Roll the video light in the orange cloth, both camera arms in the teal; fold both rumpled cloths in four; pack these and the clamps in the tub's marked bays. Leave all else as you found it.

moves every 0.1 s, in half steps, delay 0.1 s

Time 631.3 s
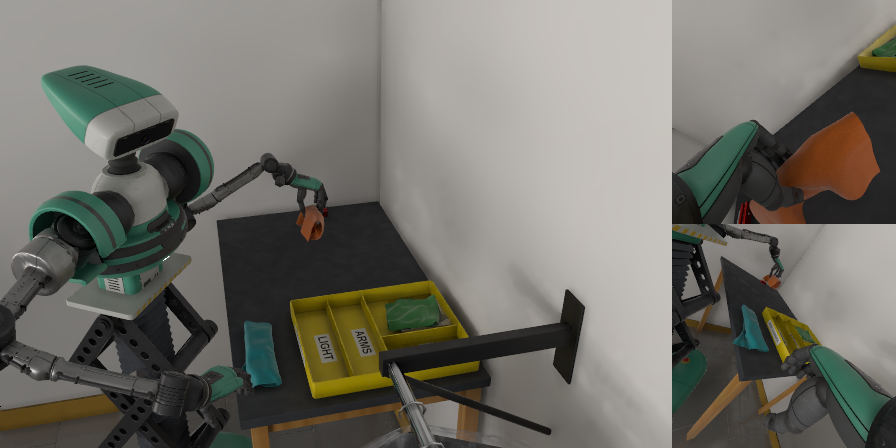C528 R436735492512597523543474586068t515505625i521588625m504589626r487589622l473589609e344671466 L479735707520598503403520487037t515494625i522441628m503444628r487448620l472451610e372724682

L525498406501504494500
L524498405502504496500t500476498i498515495m501509496
L524498405502504496500t501475498i499515495r500501500
L524498405501504494500t501473497i499516495m501509495
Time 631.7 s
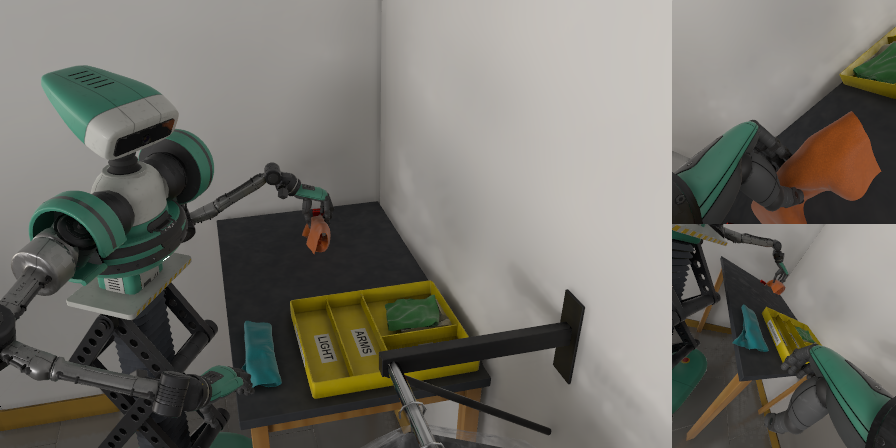C528 R436735492512597523543474586068t515505625i521588625m504589626r487589622l473589609e344671466 L484735688524597504404524490037t515495625i521442628m503445628r487447621l472451610e373727676

L524498405501504494500t501472497
L522498403501504494500t501471497i498517494m501510495r500501500
L524498402501504494500t501470497i498518494e520512480
L522498403501504494500t501469496r500502499e522506496
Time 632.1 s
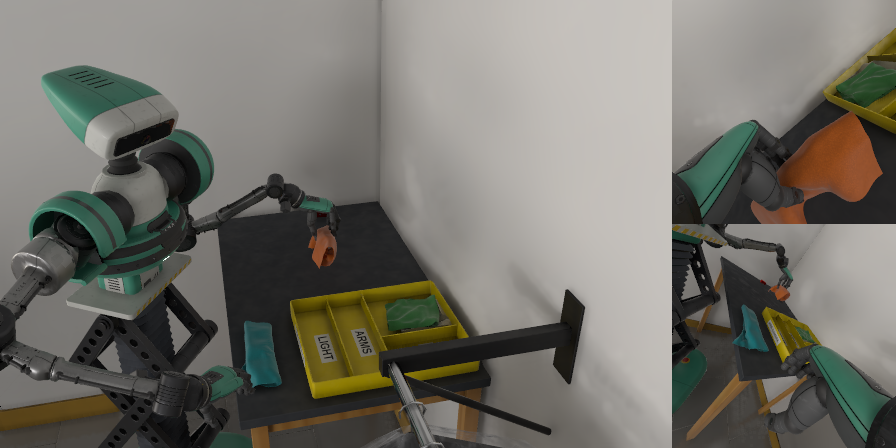C528 R436735492512597523543474586068t515505625i521588625m504589626r487589622l473589609e344671466 L489735668528596504404528492037t515495625i521441628m504445628r487448621l472451610e376731671

L522498403502506496500t501468496i499519494m501511495e527508492
L521498404502506496500t501467495i499520493e529516476
L522498403501504494500t501466495m501512494e532516466
L520498403502504493500i499520493e534512479
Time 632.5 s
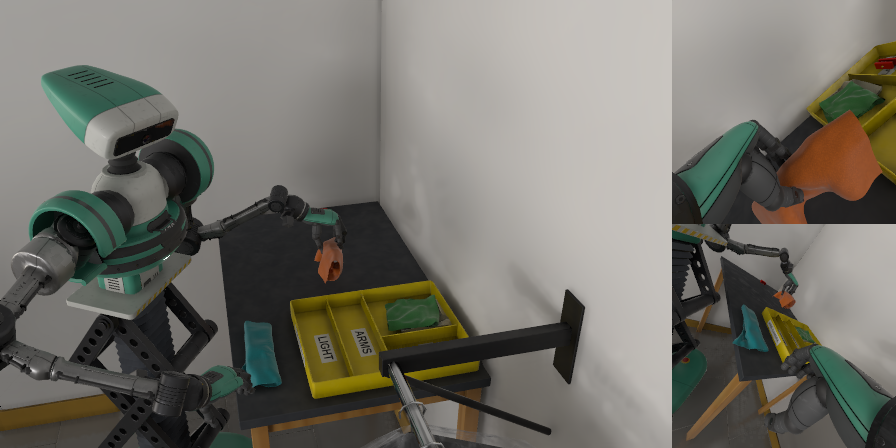C528 R436735492512597523543474586068t515505625i521588625m504589626r487589622l473589609e344671466 L493735649532595504405532496036t515495625i521441628m504445628r487450620l472451610e381733667

L518496401502504493500e536508488
L514498402502504493500e535510476
L513498400501502492500t501465495i497521493e538508474
L509498398502502493500e542506479
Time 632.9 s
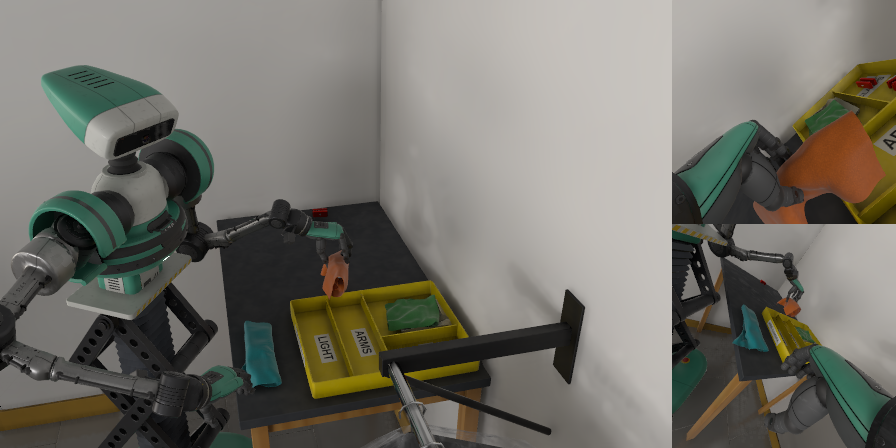C528 R436735492512597523543474586068t515505625i521588625m504589626r487589622l473589609e344671466 L497735629536593505407537498036t515495625i522442628m505445628r487450620l472451610e388735663

L508498397502504493500m500513495e542506473
L506498398502504493500e546502475
L503498400501504492500e545502474
L500496403501504492500m500513494e552498479
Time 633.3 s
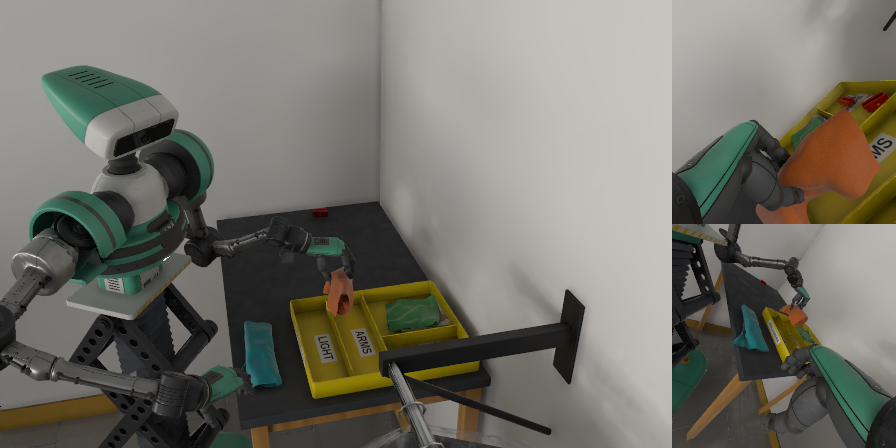C528 R436735492512597523543474586068t515505625i521588625m504589626r487589622l473589609e344671466 L499735608541591506409541500035t516494625i518442627m504446629r487450620l472451610e396736657

L498498404501504494500i502521493e547498472
L497502412501502494500t501464495e549494476
L494510422501502494500e540494477
L492522436t502463495e536494488
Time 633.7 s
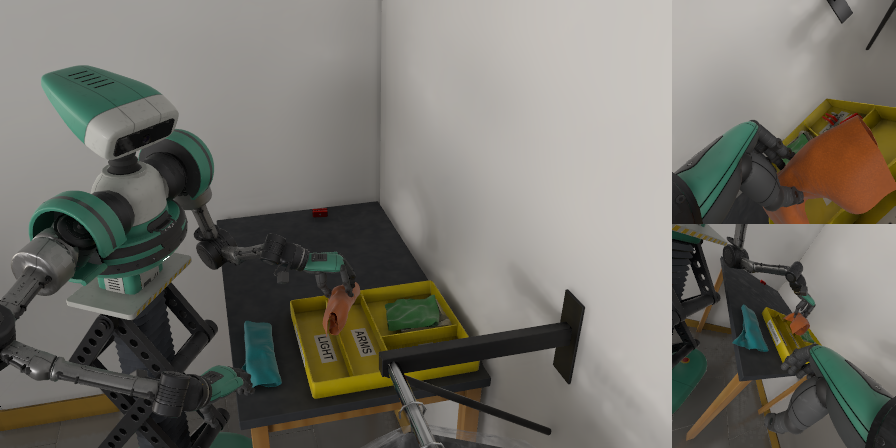C528 R436735492512597523543474586068t515505625i521588625m504589626r487589622l473589609e344671466 L498735589546589506411546502034t514495625i527445627m503447628r487450620l472451610e406736652

L491526452t503466496i493515495m502510495e526494491
L492522469t503472498i493511496m502509496r500499501e514496492
Lt503474498m501509496
L498502497
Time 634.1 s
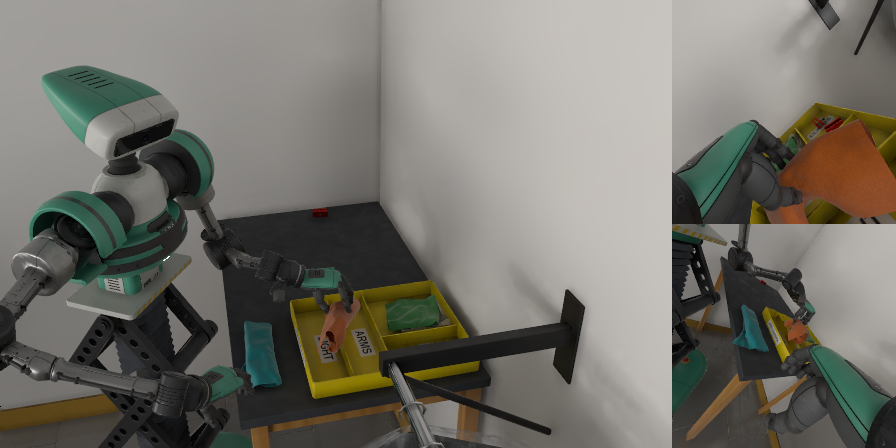C528 R436735492512597523543474586068t515505625i521588625m504589626r487589622l473589609e344671466 L497740580546588506411546503031t513493625i524444627m504448628r487449621l472451610e411735650

Lt502485498
L500502500t500494499i499502499r500501500
Lt499501501i500495502m500498501
Lt499497501m500496501r500502500
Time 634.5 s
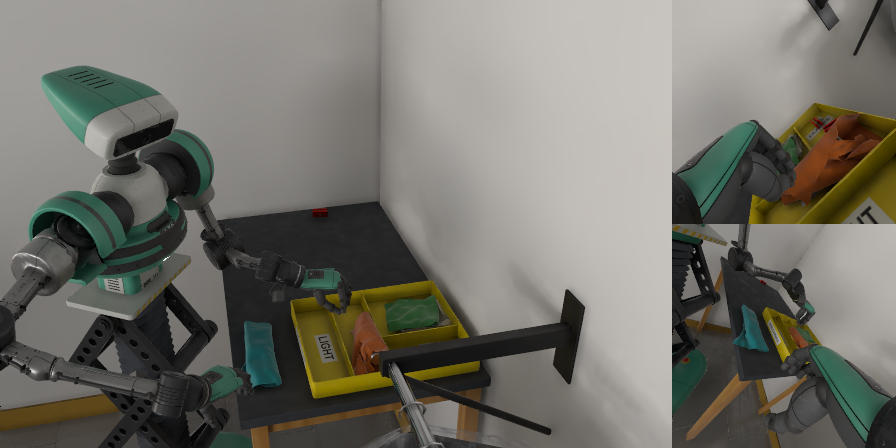C528 R436735492512596523543474586068t515505625i521588625m504589626r487589622l473589609e344671466 L497740580546588506411546503000t515469623i520457623m504456624r487449621l472451610e411735649

Lt500496501i501494502m500494501r500499500l500497500
Lt500495501r500499500
Lt500495500
Lt500494500
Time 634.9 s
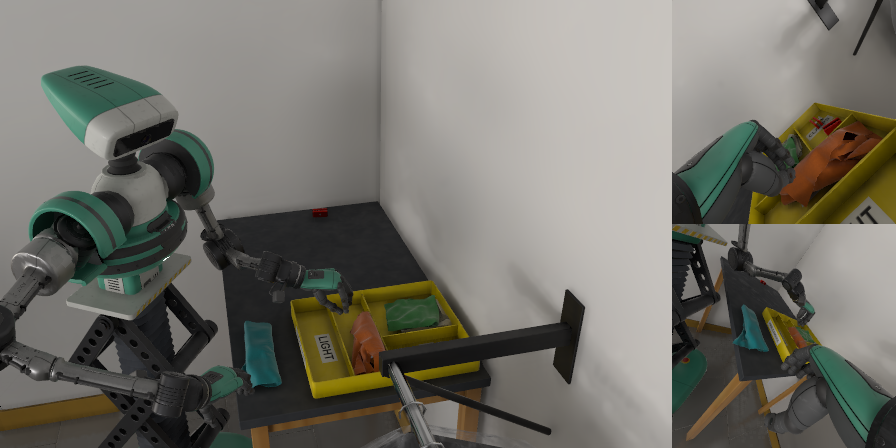C528 R436735492512596523543474586068t515505625i521588625m504589626r487589622l473589609e344671466 L497740580546588506411546503000t515466624i521450625m504450625r487449621l473448610e411735649

L501500502t500499500i500492500m500492500r500493500l500493500
L506498505499500508500t500507500i500487500m500487500r500488500l500489500
L513498508496498515500t500513500i500483501m500484500r500485500l499483500
L518496511497498522500t500517500i500482500m500483500r500484500l500486500e532490493
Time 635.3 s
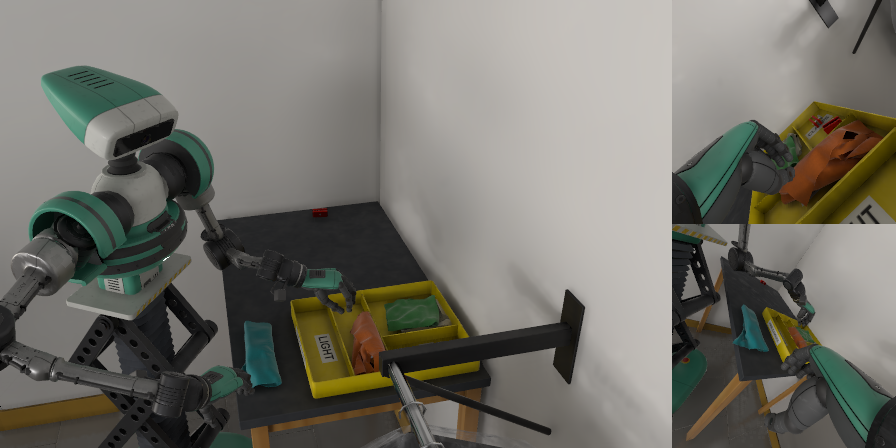C528 R435735492512596523543474586068t515505625i521588625m504589626r487589622l473589609e344671466 L497740581543590505410543503011t515466624i521441625m504440625r487440621l473439610e412735649

L522496513496498525500t500518500i500482500m500484500r500483500l500484500e546484501
L526494518496498528500t500518500i500483500m500482500r500482500l499481500e545484496
L525496516494496529500t500516500i500485500m500484500r500483500l500483499e535486484
L524496515496496531500e533486480
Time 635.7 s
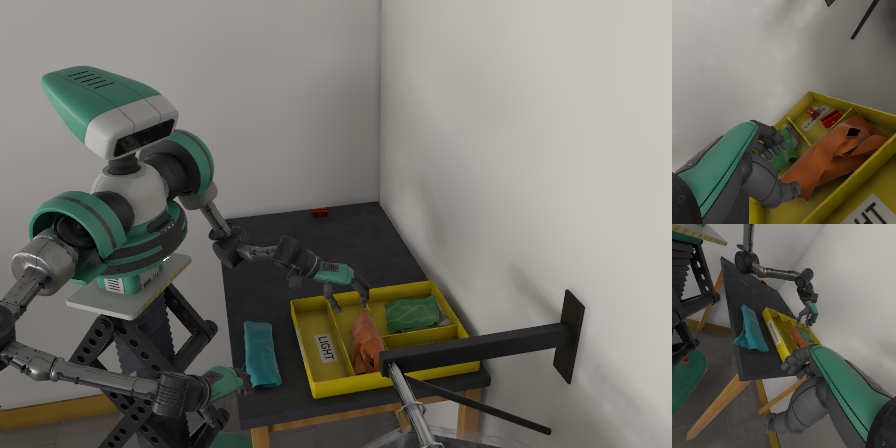C528 R436735492512597523543474586068t515505625i521588625m504589626r487589622l473589609e344671466 L501740584526596504404526500055t515488624i521418626m504418625r487418622l471415610e419732648

L524496515494498529500l501496499e540480490
L525496516494498529500e546476498
L523496518496498528500e541478494
L518496514497498522500e529484488
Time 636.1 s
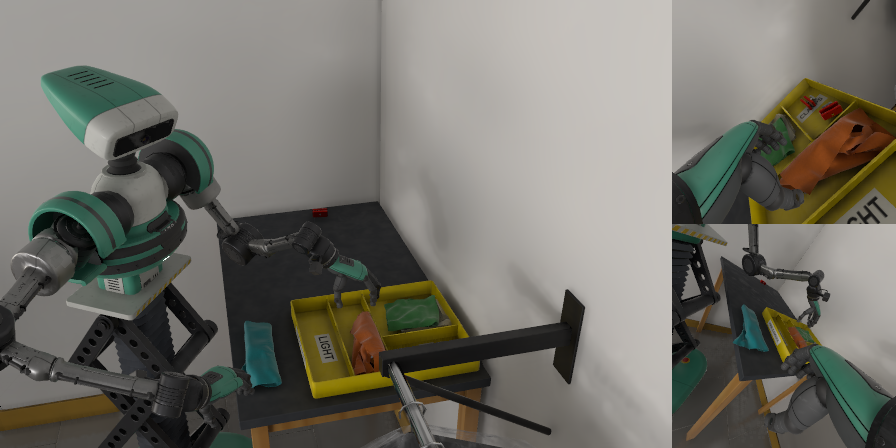C528 R435735492512596523543474586068t515505625i521588625m504589626r487589622l473589609e344671466 L505740587506600501400506498070t515496624i521411625m504411625r487411622l473410609e427729646

L510498507498498514500e517490490
L505500504
L503498500500500503500
hold
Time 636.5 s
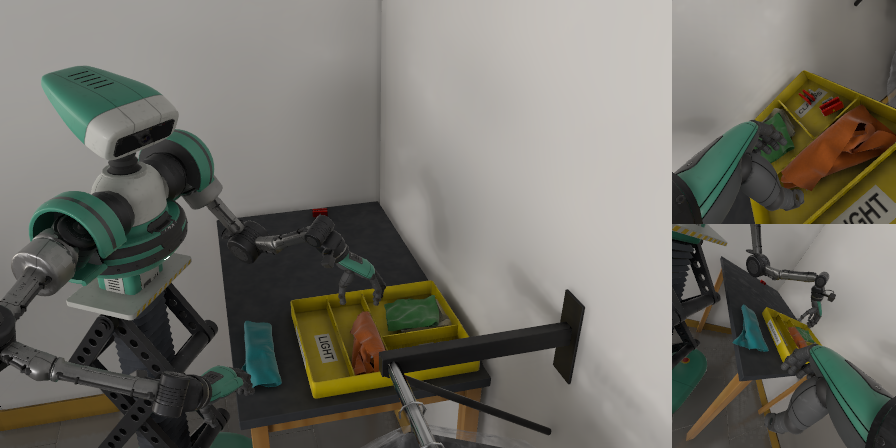C528 R436735492512596523543474586068t515505625i521588625m504589626r487589622l473589609e344671466 L507740588497600500400497497070t515496624i521411625m504411625r487411622l473410609e431726644

hold
L499500498500500497500t500499500m500501500r500501500l499500500
L498502484500498493500t500493500i500506500m500506500r500506500l500506500
L499504468500498487500t500488500i500511500m500512500r500512500l500511500e503498498
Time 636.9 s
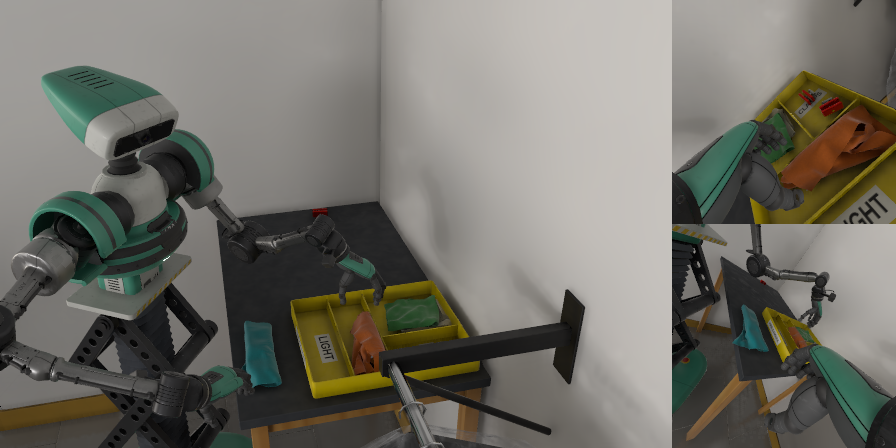C528 R436735492512597523543474586068t515505625i521588625m504589626r487589622l473589609e344671466 L507740588497600500400497497069t515495624i521411625m504412625r487411622l472411609e431726644

L498506451501496482500t500488500i500512500m500512500r500512500l500510500e509494498
L500510443502496479500t500499500i500501500m500501500r500505500l500503500e508494491
L498516437502496476500t500493499i500503499m500501499r500504500l500503500e509494488
L498520437502494473500t500498500i500504500m500503500e510492487
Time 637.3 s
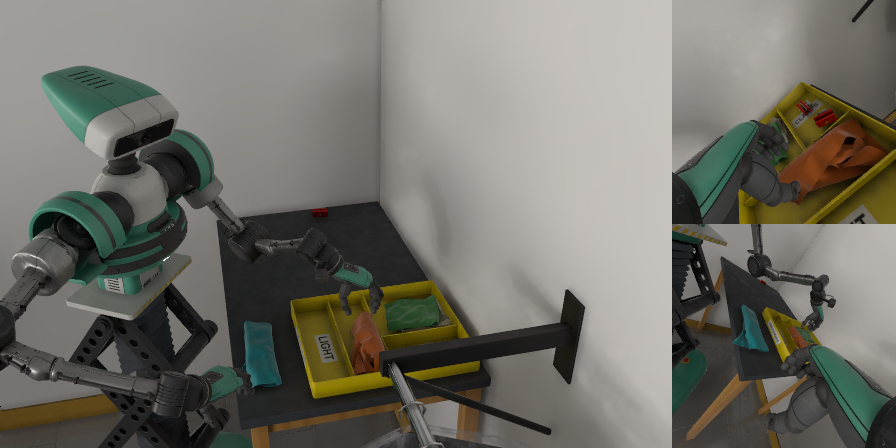C528 R436735492512597523543474586068t515505625i521588625m504589626r487589622l473589609e344671466 L507742577510600501401510495049t515485624i521421626m504421625r487423622l473421609e432725643

L499524438503492470500t500496500e513490488
L500528443503494470500t500496500m500501500e508492481
L499528456502494476500t501487498i499506499m500503499e502498479
L500522470500496483500t500500501i499500500m500501500
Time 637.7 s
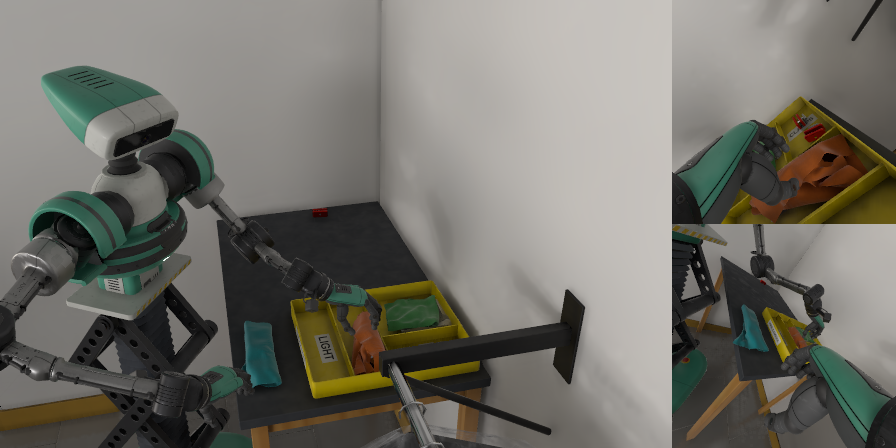C528 R436735492512597523543474586068t515505625i521588625m504589626r487589622l473589609e344671466 L508747565529596504405529491039t515479624i521426625m504424625r487425622l473423609e435724639

L499512486500498490500t500504500i500498500
L499504496
hold
Lt500501500
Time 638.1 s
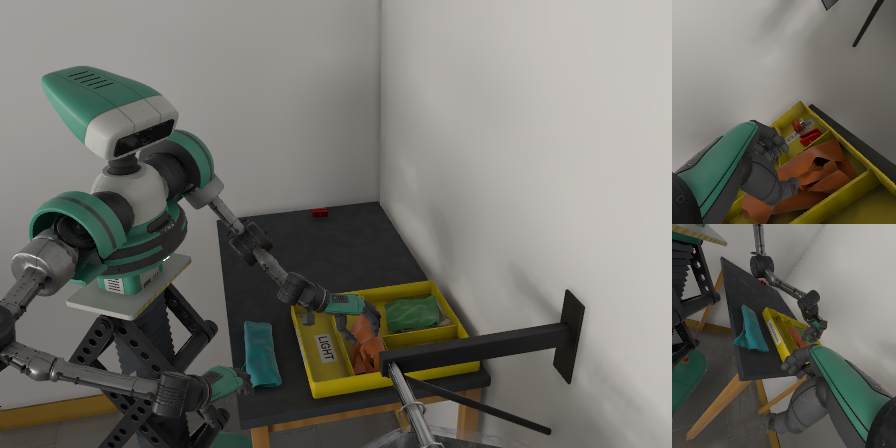C528 R436735492512596523543474586068t515505625i521588625m504589626r487589622l473589609e344671466 L508749563535594504407535489040t515481624i521425625m504426625r487425622l473423609e434724636

hold
R512498506500502500500t500505500i500495500m500495500r500494500l500496500 L498496507500502500500
R532496516502506499500t500511500i500489500m500489500r500489500l500491500 L496490518500506500500
R556494528503508498500t500512500i500489500m500488499r500488500l500492499 L493482530499512498500
R574494539503512498500t500511500i500490500m500489499r500490500l499495498 L493478540499516498500
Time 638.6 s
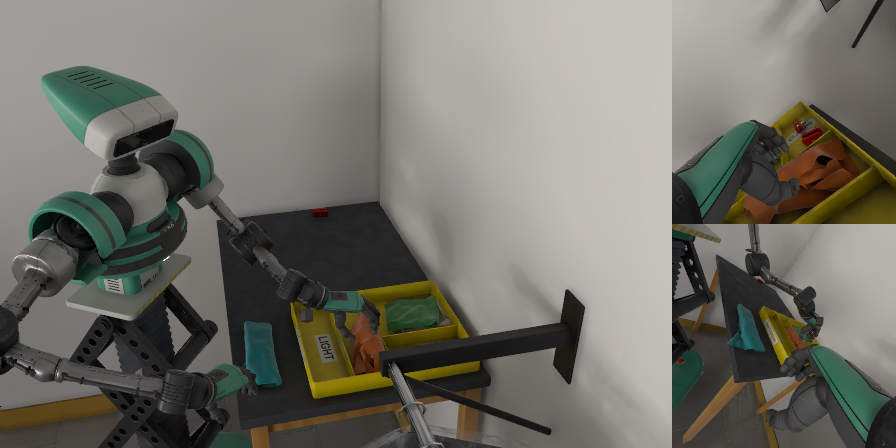C528 R440734494513596524545473585053t515512625i521580626m504581626r487581622l473581611e345672466 L507748565535594503407535492040t515481624i521425625m504426625r487425622l473423609e434724638

R583496548505514496500t500503500m500494500r500495500 L489478546499518498500
R586496551505514496500t500503500r500497500l500496500 L490478547502518499500
R584498552505514496500t500500499 L489480546500518497500
R581498554505514496500t501506499i500496499m500498499 L488484544500518497500
